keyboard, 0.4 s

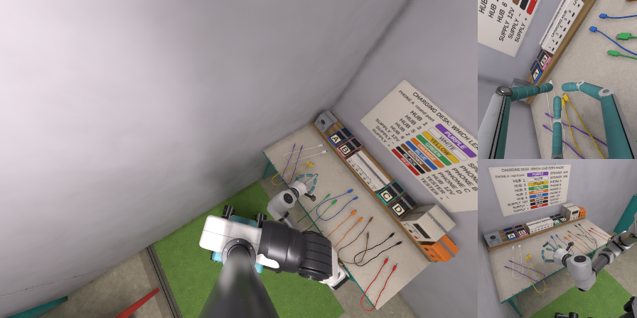R 400 996 284, 71 47 52, -38 88 -28, 19, tips 0 -16 199, 14 8 199, -14 8 199. Base. Camera 1143, 0 93 36, 100 0 0

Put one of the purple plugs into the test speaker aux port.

> a12 f9 w27 k2 q4 j1
